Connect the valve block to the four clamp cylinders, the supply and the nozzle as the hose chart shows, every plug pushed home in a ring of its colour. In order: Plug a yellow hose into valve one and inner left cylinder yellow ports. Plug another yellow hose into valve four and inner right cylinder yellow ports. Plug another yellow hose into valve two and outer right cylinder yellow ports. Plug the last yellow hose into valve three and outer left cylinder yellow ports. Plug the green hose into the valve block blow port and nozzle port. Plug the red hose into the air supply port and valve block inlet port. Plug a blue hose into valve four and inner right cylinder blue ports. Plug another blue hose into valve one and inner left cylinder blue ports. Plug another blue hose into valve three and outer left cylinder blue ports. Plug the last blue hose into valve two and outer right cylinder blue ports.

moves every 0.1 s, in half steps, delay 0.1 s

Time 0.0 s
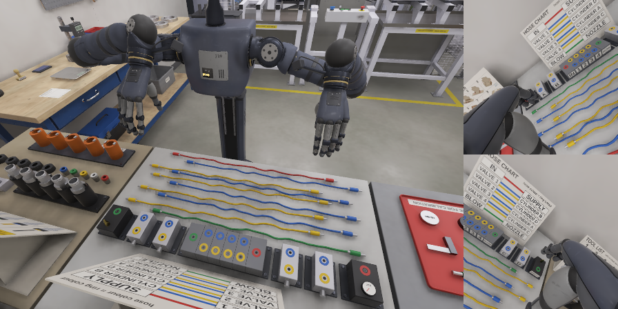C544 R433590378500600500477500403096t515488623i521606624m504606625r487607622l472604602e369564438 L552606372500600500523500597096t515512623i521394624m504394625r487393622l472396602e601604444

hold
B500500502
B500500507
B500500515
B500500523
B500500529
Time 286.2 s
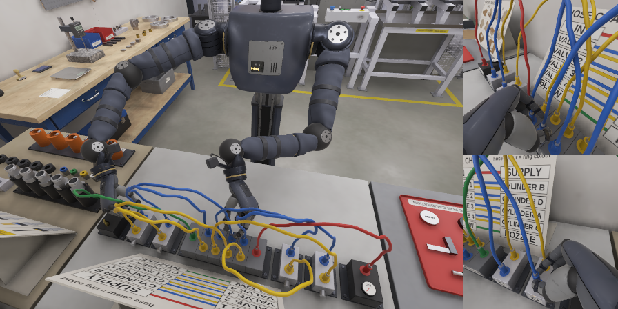C544 R417648339563578495484506402001t513535624i516558625m507545563r490543556l478542551e397585441 L489646322461578451422500563008t515470624i515436625m507456567r490460561l479461555e561624395

Lr500500502l500499503
Lm500500505
Lr500500502l500500503
Lr500500502
Li499500500r500500502
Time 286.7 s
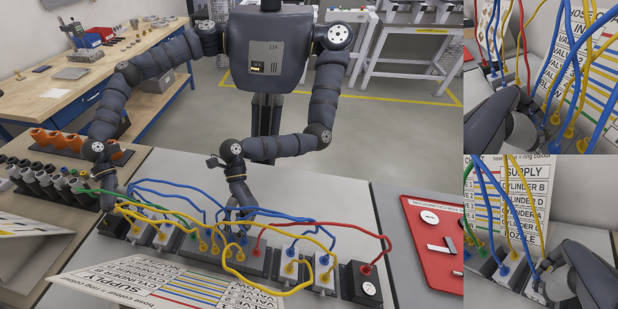C544 R417648339563578495484506402001t513535624i516558625m507545563r490543556l478542551e397585441 L489646322461578451422500563008t515469624i515436625m507457574r490460564l478461559e561624395

Li500501500r500500502l501500501
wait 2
Lt500501500
Lt500496500i501504500
L501500498
Li501504500
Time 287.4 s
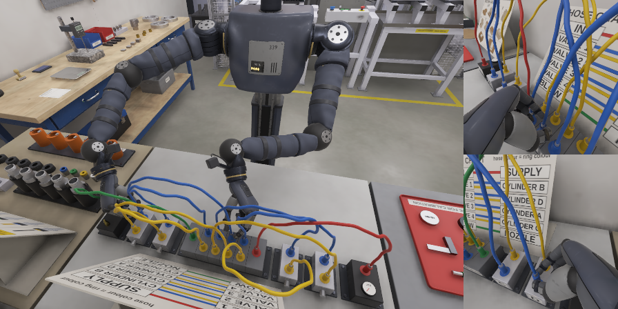C544 R417648339563578495484506402001t513535624i516558625m507545563r490543556l478542551e397585441 L490646322461578451422500563004t515468624i516440625m507457574r490460566l479461560e561624395

Lt500497500i500504500
L502500501t500497500i500504500
L504502501t499497500i500504500
L503510502497500498500t500496500i501504500
L503514502495500494500i501505500e504500498
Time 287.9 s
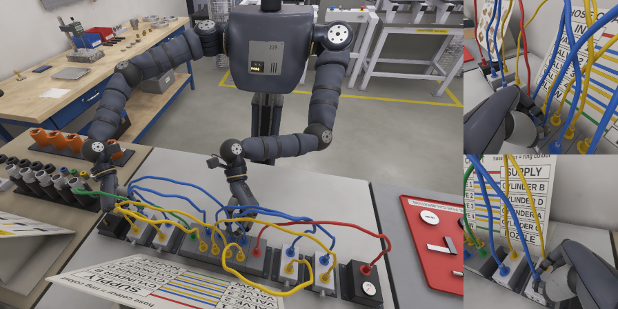C544 R417648339563578495484506402001t513535624i516558625m507545563r490543556l478542551e397585441 L490646322461578451422501563000t515464624i516445626m507457574r490460566l479461560e561624395

L502514501t499499500i500503500
Lt499490497i501511496m500500499r500500499l500500499
Lt500482493i503520492m500500497r500500497l500500497
Lt501476491i505525489
Lm500500497r500500497l501500497
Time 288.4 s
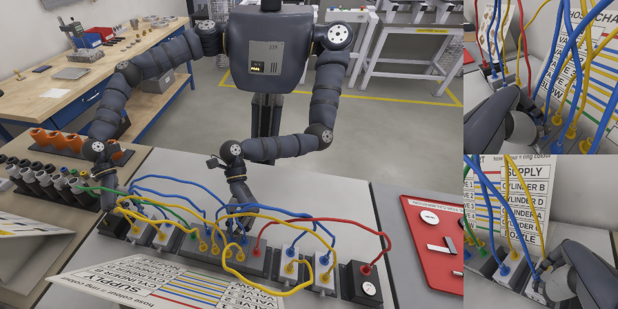C544 R417647339563578495484506402001t513535624i516558625m507545563r490543556l478542551e397585441 L490647322462577449422504563000t518462624i519446626m507457572r490460564l479461558e561624394

R500500500 Lm500500497r500500497
Lm500500497r500500497l501499498
Lm500500497r500500497l500500498
L503514500500500497500m500500497r500500497l500500498
L500522500496500492500
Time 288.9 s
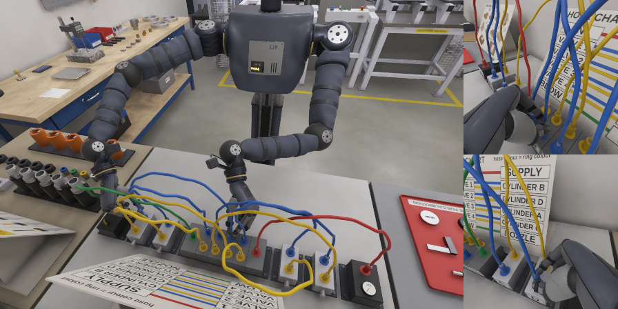C544 R417647339563578495484506402001t513535624i516558625m507545563r490543556l478542551e397585441 L490647322463577448422504563000t516462624i516446626m507456567r490460559l479460554e561624394

L499530502494498488500m500500497r500499498l500499498
L500540503494498488500
L500540500497500490500
L498532499500500493500m500499498r500499499l500499499
Rt503512496i502489496 L501532498
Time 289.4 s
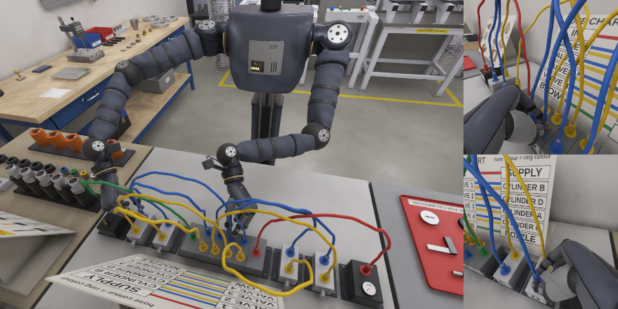C544 R417647340563577494484506402001t513535624i516558625m507545563r490543556l478542551e397585441 L489649323468575443423514562000t518461624i516446626m507456564r490459557l478459552e559624395

L504532495
L506532495r499499499
L508532496
L510532497
L509532502
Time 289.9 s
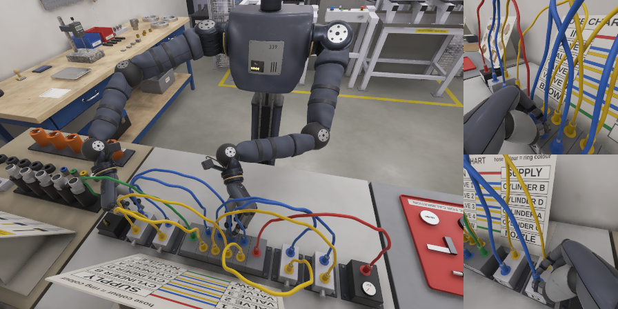C544 R417647340563577494484506402001t514535624i516558625m507545563r490543556l478542551e397585441 L489649323468575443423514562000t518461624i516446626m507455563r490458556l478458551e560625395

L507526500507498500500
L505516496511500506500
L505510496511500506500
L504506498508500503500
L504506498
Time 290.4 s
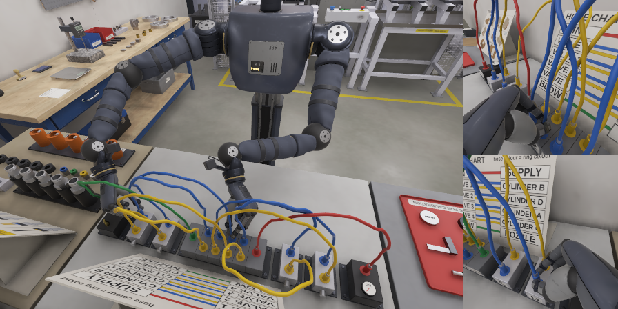C544 R417647339563578495484506402001t514535624i516558625m507545563r490543556l478542551e397585441 L490649322464577447422508563000t518462624i516446626m507455563r490458556l478458551e560625395

hold
hold
hold
hold
hold
